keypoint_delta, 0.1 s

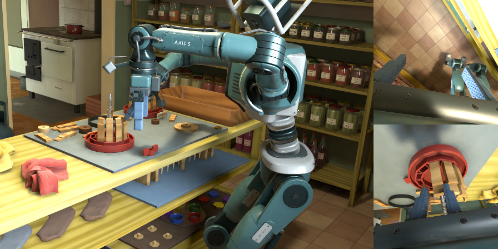R -188 502 1706, -48 85 19, -38 -1 -93, 29. L -99 346 1154, 0 100 0, 2 0 100, 110. Base. Camera 1446, 2 29 96, 100 -6 0

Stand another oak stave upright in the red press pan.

R516482529518512498500503482 L500500500 B500500500
